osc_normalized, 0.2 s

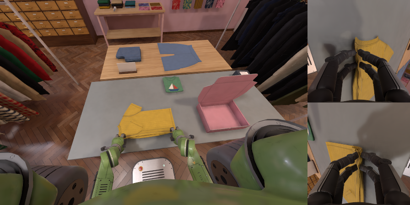R 318 -181 36, 58 1 -81, -81 -1 -58, 1, tips 18 -5 147, 18 12 146, -18 8 146, -18 -8 147. L 316 186 36, 58 0 -81, 81 1 58, 1, tips 19 3 147, 18 -13 146, -18 -9 146, -18 7 147. Base. Camera 100 -9 769, 56 -7 -83, -12 -99 0

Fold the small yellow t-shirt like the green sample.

[-0.052, 0.001, -0.035, -0.001, -0.007, 0.000, 1.00, 0.000, 0.000, 0.000, 0.000, 0.000, 0.000, 0.000, 0.000, 0.000, 0.000, 0.000, 0.000, -0.044, -0.002, -0.036, -0.002, -0.012, 0.000, 1.00, 0.000, 0.000, 0.000, 0.000, 0.000, 0.000, 0.000, 0.000, 0.000, 0.000, 0.000, 0.000, 0.000, 0.000, 0.000]
